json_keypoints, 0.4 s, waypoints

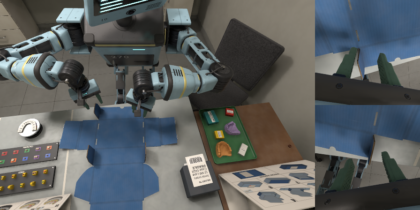R 398 -155 921, 0 12 -99, 42 -90 -11, 53. L 447 55 919, 0 -11 -99, -39 -92 10, 41. Base. Camera 848 93 1607, -54 6 -84, 5 100 4
{"right": {"points": [398.0, -169.4, 1040.5, 382.9, -122.2, 925.2, 413.6, -188.2, 917.4]}, "left": {"points": [447.6, 67.7, 1038.1, 435.2, 26.8, 921.9, 458.9, 82.7, 915.7]}, "base": [0.0, 0.0, 0.000]}

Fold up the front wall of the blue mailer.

{"right": {"points": [399.4, -169.5, 1041.7, 361.7, -137.2, 923.7, 437.3, -184.9, 920.3]}, "left": {"points": [520.0, 31.2, 1033.4, 488.2, 2.4, 915.0, 550.9, 45.3, 912.2]}, "base": [-0.1, 0.0, 0.000]}
